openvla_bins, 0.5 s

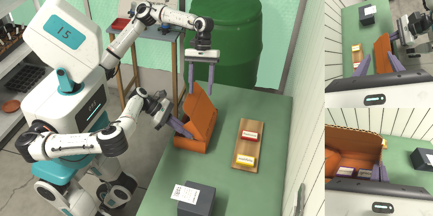R 111 107 1381, 80 58 16, -34 65 -68, 2. L 152 -67 1351, -2 97 24, -93 -11 34, 64. Base. Camera 1105, -4 -74 -68

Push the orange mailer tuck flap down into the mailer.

128 128 128 128 128 128 0 118 153 156 128 129 128 128 128 128 128
